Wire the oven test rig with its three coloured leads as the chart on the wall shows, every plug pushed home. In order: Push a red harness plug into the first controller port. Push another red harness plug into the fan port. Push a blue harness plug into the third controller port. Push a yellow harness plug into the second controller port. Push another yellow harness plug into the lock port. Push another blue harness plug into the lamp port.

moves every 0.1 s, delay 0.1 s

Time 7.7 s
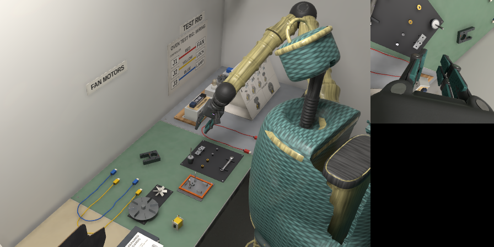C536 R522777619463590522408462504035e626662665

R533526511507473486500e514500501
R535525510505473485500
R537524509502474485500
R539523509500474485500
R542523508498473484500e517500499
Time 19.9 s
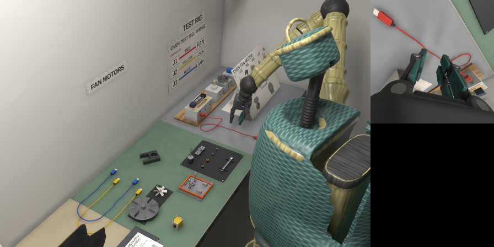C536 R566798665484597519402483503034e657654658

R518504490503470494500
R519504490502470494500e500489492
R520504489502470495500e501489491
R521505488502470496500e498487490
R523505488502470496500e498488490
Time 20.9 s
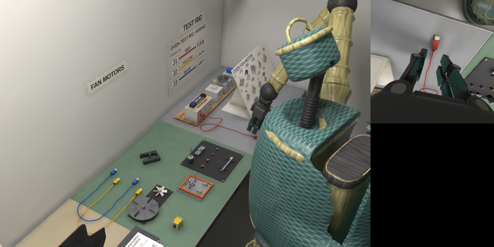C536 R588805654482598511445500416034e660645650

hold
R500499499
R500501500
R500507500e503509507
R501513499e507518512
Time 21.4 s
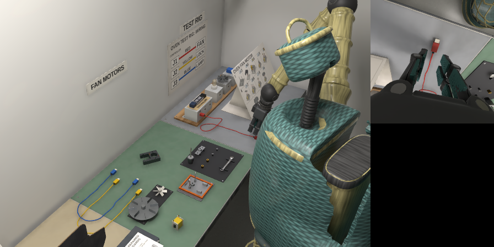C536 R589805653482598511446500416034e660645650

R501518499500499499500e509525516
R500520499e508527516
R499516500e505520512
R499509500e503512507
R499503499e502505503
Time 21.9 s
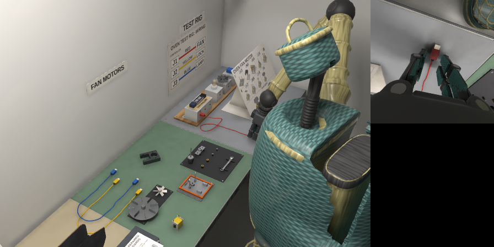C536 R589814653483598511446500416034e663657658

Re501502501
hold
R500500500500500500466
hold
hold
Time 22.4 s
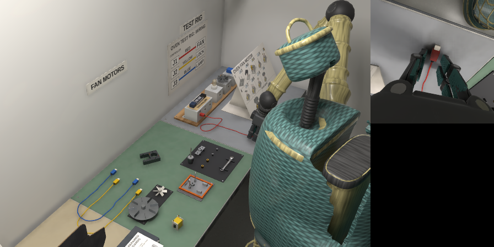C536 R589815653483598511446500416034e663658659

hold
hold
hold
hold
R497490500501502500500
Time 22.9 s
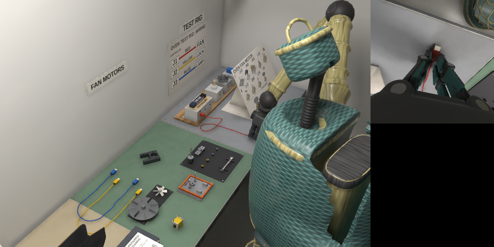C536 R589815653483598511446500416015e663658659

R493480501501505501500
R487476505502513501500
R480476509504522501500e503498498
R472478515504527502500e498505504
R465479521504528503500e489505507
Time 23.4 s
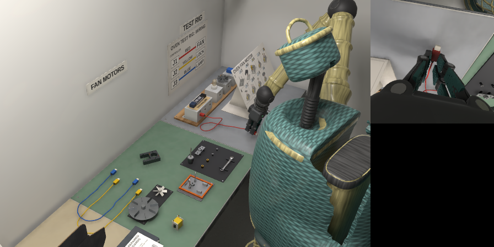C536 R583806656484597518431502428015e664653656

R461481529505527505500
R458484535506526507500
R460488540503525507500e477508510
R463491543500525506500e475507509
R468493547497526503500e469504507
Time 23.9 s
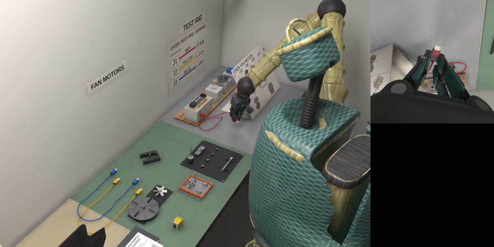C536 R562796672489594531404498471015e653656660

R473494548495525499500e466504507
R480493547494524495500e467506507
R488493545492523492500e469511508
R495492545492521490500
R499492545493520490500
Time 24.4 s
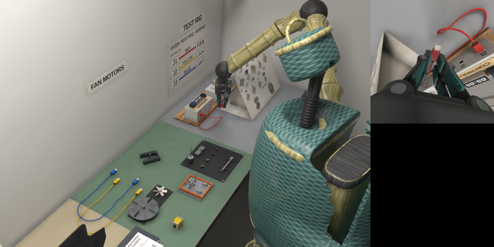C536 R549793698507597523402503518015e635660664

R504492547497520491500
R511493550500522492500
R519495551502524493500
R526499550502525494500
R530504545503526496500e493517508
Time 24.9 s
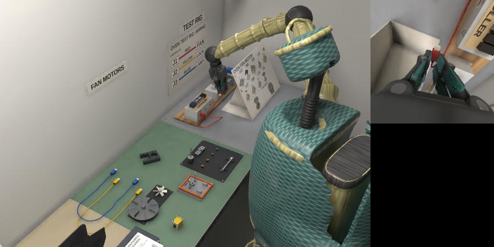C536 R553789725529595508419520556015e623668668

R532507539503527498500e497516507
R531509532505528500500
R528512525507529502500
R520512517508528503500
R514510512507528504500
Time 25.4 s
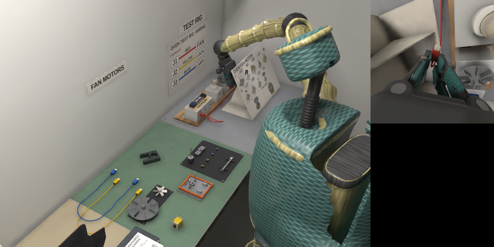C536 R569794745532595497459517590015e623677672

R508508507507529504500
R506507505506529504500
R505507504505529503500e503503501
R505508503505529503500e499501501
R504509504504528502500
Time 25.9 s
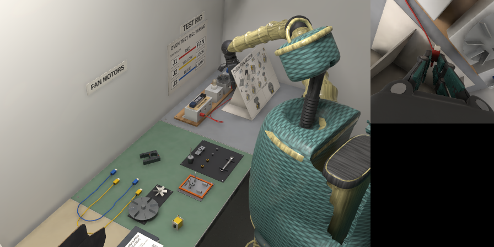C536 R575799750523597493512505599015e627681674

R505508505503525502500
R505508506503520501500
R505507505502514501500
R502503503501507500500
hold
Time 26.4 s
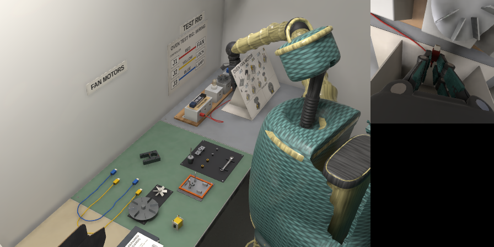C536 R577804753516598490552500586015e627683675

R500499499
hold
hold
hold
R499499499
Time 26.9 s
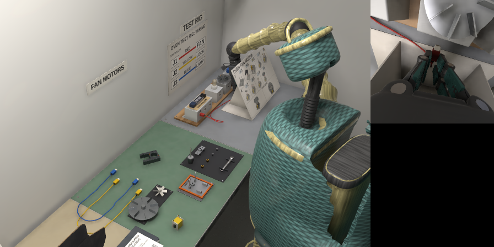C536 R578804753516598490553500585015e627684675

hold
hold
R500499499
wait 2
R496498502
R493498504
R492499504
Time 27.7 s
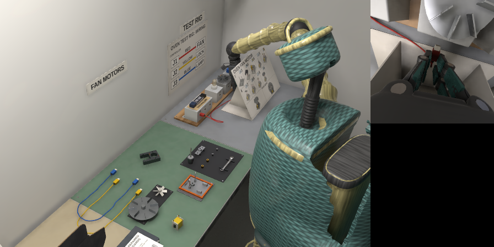C536 R577804754516598490553500585015e626684675

R492499504
R494499503
R496499502
R496499501
R496499501
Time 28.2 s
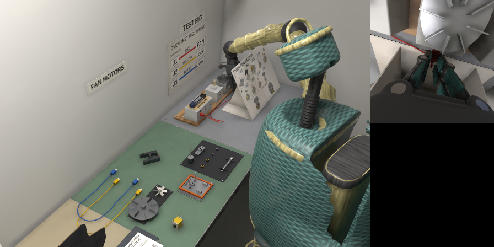C536 R574804756516598490553500585015e623686676

R496500502
R494499503
R493498503501501501500
R492498504
R491498505501500501500
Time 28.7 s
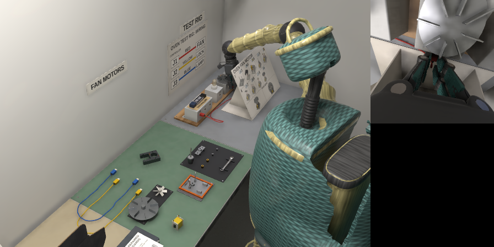C536 R572804757517598489554500584015e621688676

R491498505
hold
hold
R497498501
R500498498501500501519
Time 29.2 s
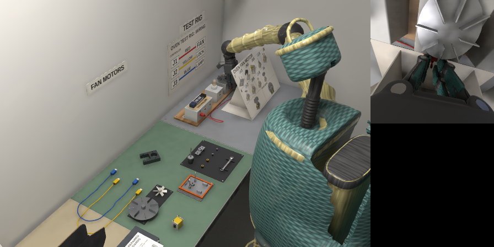C536 R571804757517598489554500584015e620689676

R501498498
hold
hold
R501499499
hold
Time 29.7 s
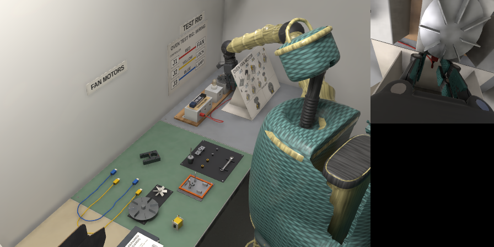C536 R571804757516598490554500584034e621688676

hold
R499499499
hold
hold
Re506504502
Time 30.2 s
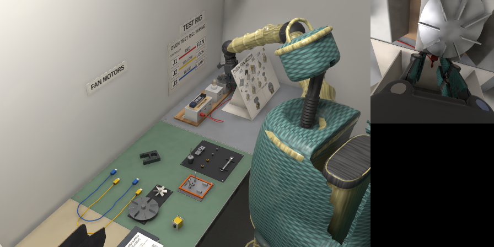C536 R572804757516598490554500584034e621688676

Re514510504
Re519514505
Re519515505
Re518514504
Re518516504
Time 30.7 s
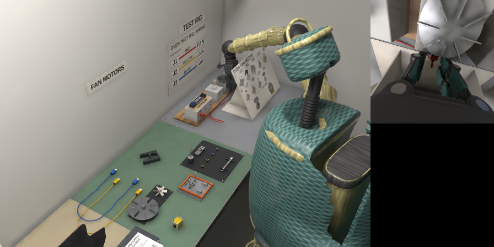C536 R572804757516598490554500584034e628693678

Re516517504
hold
R500500500
hold
hold
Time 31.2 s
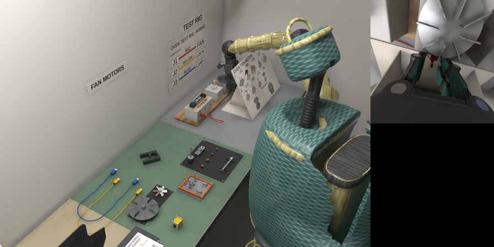C536 R572804757516598490554500584034e634699679

hold
R499491497
R497483493
R493477484501502500500
R488476474501504500500
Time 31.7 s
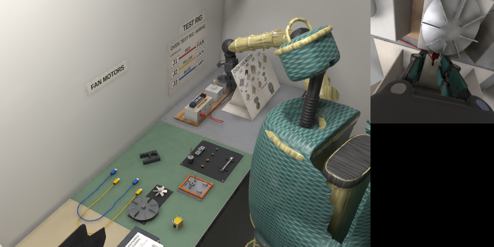C536 R571800756516598490554500584034e636696679

R480477464501505500500
R473479457501507500500
R468483453501509500500
R464487451502510501500
R462491452505511503500
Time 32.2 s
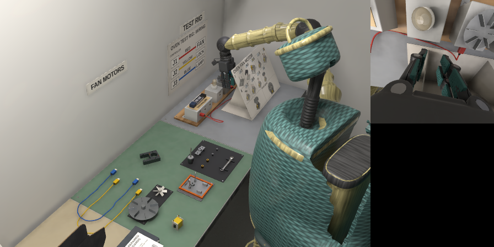C536 R560789736515599491563498578034e639684675

R461493453508512506497
R460495453509513508500
R459496454510513510500
R457498456511513511500
R456500456511514513500
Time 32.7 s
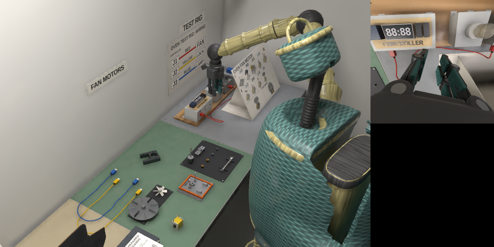C536 R536786708500600507581496559031e635669669

R457501456510514514500
R456501456508514515497
R456501458505515515500
R455503458503515515500e461483486
R455504458500514513500
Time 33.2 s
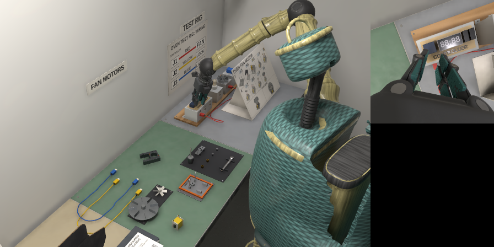C536 R515786687481595523592509537028e621658662

R455505458497514511500
R455505457495514510500
R455505458493513508500
R455505459492513507500
R455506459492513507500
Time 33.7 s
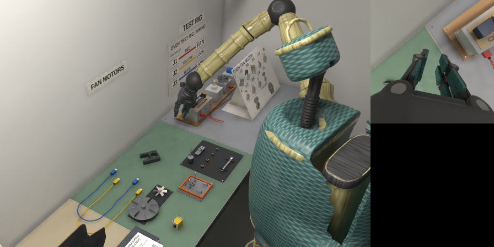C536 R491789664470592525595529511028e598655656

R456507458492513507500
R456506458492512505500
R456507457490512503500
R456507458489512501500
R457507458489511498500
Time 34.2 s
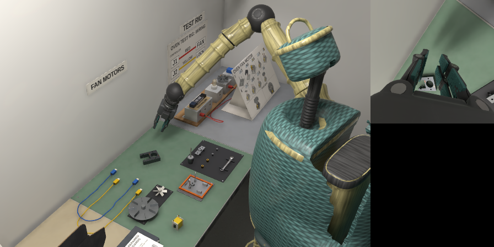C536 R465793638467593517591536479028e572663649

R457507458489510495500
R458508457489509494500
R458508457490509493500
R459508457491509491500
R459508456492508491500
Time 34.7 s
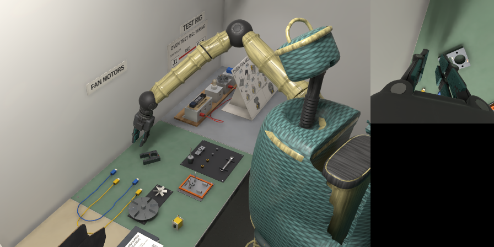C536 R444797617478598504588522458028e554675643

R460508456494505492500
R461508456496503492500
R462509456497501494500
R465510458498500496500
R475510468
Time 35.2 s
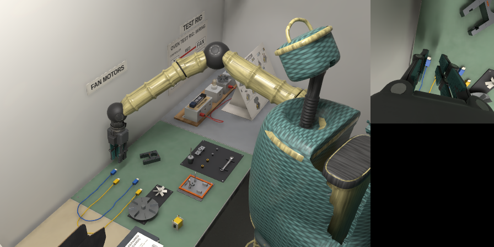C536 R422801593495600495586502449028e530693626

R485509480500500500500
R493505492
R498502498
hold
hold
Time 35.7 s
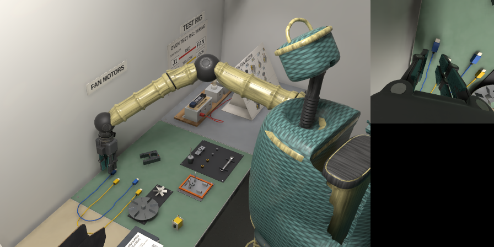C536 R414805583497600494586500449028e522700617

hold
hold
R501500501
R501500501
hold
hold
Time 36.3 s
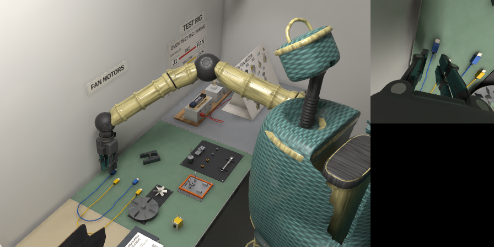C536 R414805583497600494586500449028e522699617

R501507501500500500506
R501515502
R502521503
R502521503
R501516501
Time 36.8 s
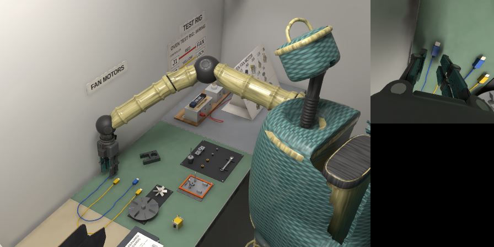C536 R415811584497600494586500449034e522703617

R500509500
hold
R501501499
R501500499500501500466
hold
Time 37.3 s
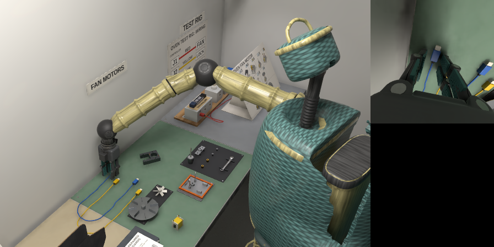C536 R415816584497600494586500449034e521706618

R500500500500500500500
hold
hold
hold
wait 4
R502491498
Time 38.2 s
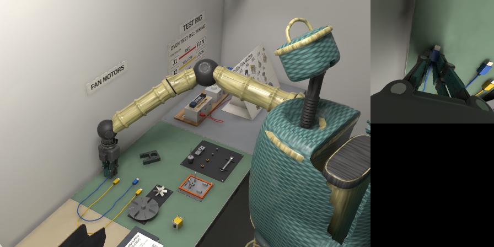C536 R415816584497600494586500449015e521706618

R506480497
R518469494
R532465491
R543468494
R550475498500500500500
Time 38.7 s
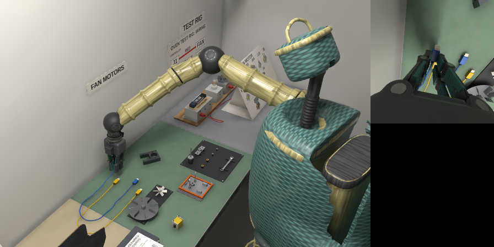C536 R425803581496600495586501448015e527693621

R554483504500500502500e535457521
R555487510501499504500e538458520
R556489515502495505500e541462521
R556491519504490506500e543466521
R554494523506482506500
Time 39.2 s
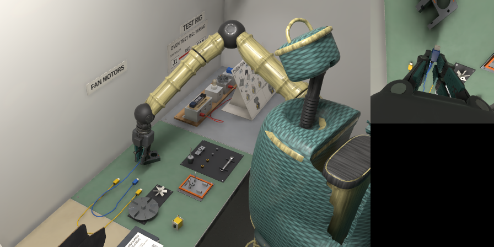C536 R458794588487599498589511455015e551666635

R552496526508476506500
R548497528510472505500
R543497528511471504500
R540499528511470502500
R538500528511471500500
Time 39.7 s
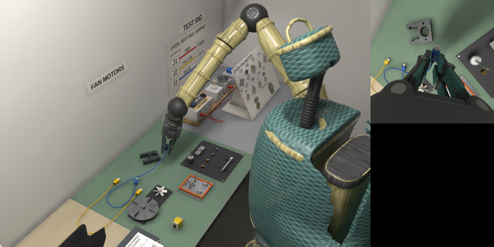C536 R481792601476597505597523502015e570656643

R536500530511471498500
R536500531511471497500
R536500533511471496500
R536501536511471494500
R536501539510472493500
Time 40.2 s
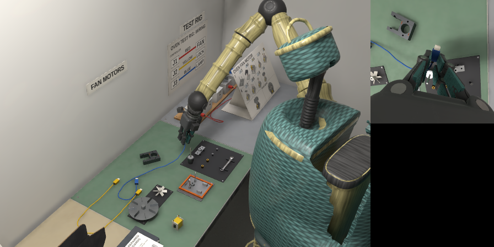C536 R503792621476596512578512562015e593651652

R537502542509474493500e536494508
R537502546507480494500
R536502548505487494500
R534503550503493494500
R532504549500498493500
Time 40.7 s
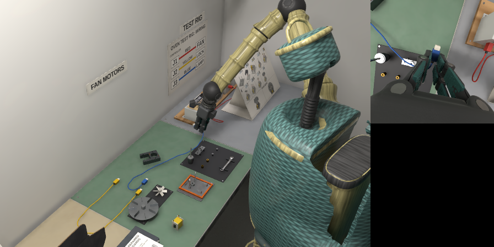C536 R521793643481597515554497584015e610651656

R530504551497500492500
R528504552495501492500
R526505553495501492500
R524506553494500492500
R521508553494500492500
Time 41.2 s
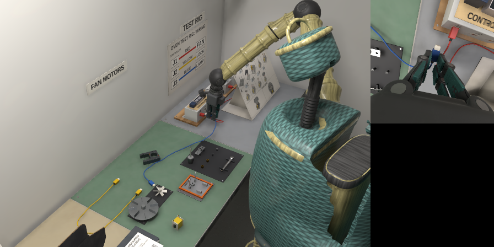C536 R536796672495600507553496585015e630659664

R520509554494500493500
R518511553495500495500
R515513548497500497500
R512513536499500498500
R508510522500500499500
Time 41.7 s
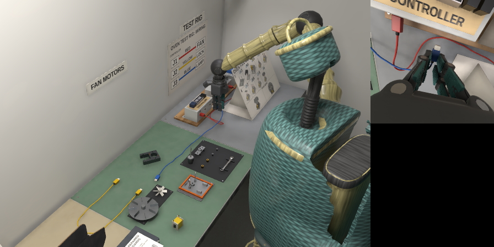C536 R546802700505600497553500585015e637674671

R504505510
hold
hold
R499500499
hold
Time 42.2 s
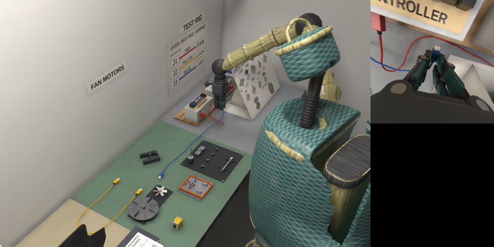C536 R548804704505600497553500585015e637677673

hold
R499499499
hold
R499499499
hold
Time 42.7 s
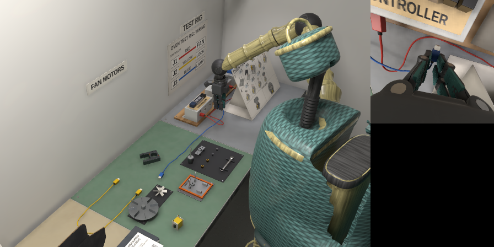C536 R547804704505600497553500585015e637677673

hold
R497499501
R493498503
R492499504500499501500
R493500504
R494499503
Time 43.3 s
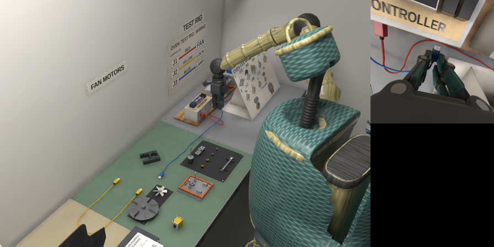C536 R545804705505600497553500585015e635678673

R495499502
R496499502
R496499502
R496499502
R494499503
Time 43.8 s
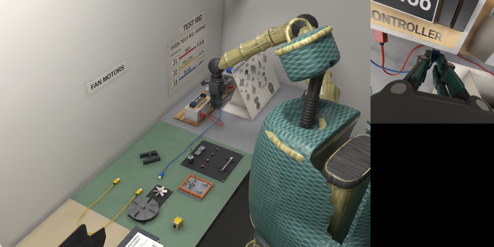C536 R543804707505600497553500585015e633679673

R493499503
R493499503
R492499504
R492499504
R493499504
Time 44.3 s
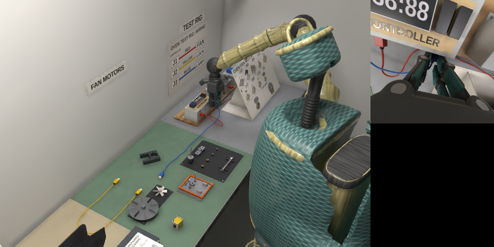C536 R541804708505600497553500585015e631679673

hold
hold
R497499501
R500499499501500501519
R501499498
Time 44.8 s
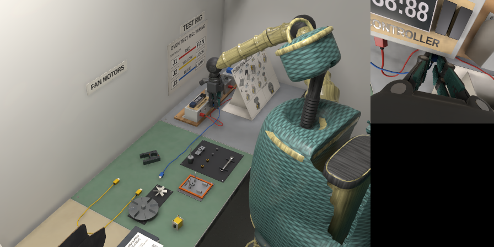C536 R541804708506600496553500585015e631680674

hold
hold
R501499500
R501500500
hold
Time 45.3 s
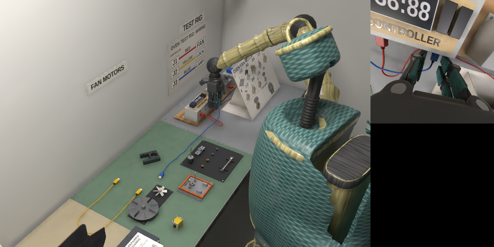C536 R541804708505600497553500585034e632679673

R499500499
hold
R499498498
R499491494
R497483487
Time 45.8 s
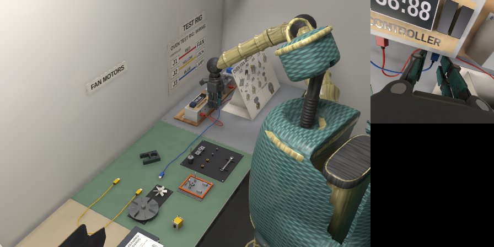C536 R541804707505600497553500585034e632679673

R491478473502503501500
R484477460504505503500
R477481452505507504500
R471485449507510506500e480467483
R466490450508512509500e472465480
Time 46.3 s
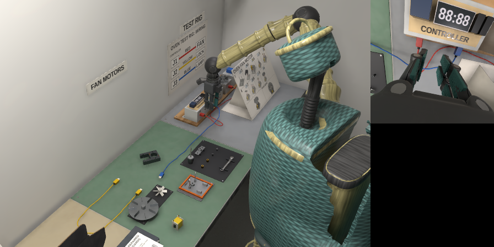C536 R533793689500600503560497580034e631668669

R463493452508513511500
R460495454507514513500
R457497456505514514500
R457500459503514513500
R458501462501514513500
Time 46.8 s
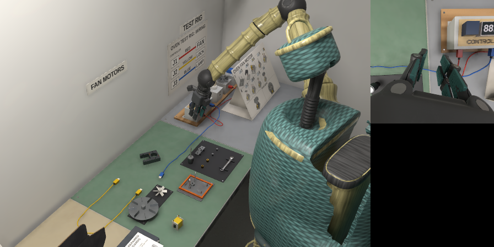C536 R512791663481596519578504562034e610650655

R456502462499515513500
R455502462496515511500
R454504461493516509500
R453505461492516508500
R453505462491516507500
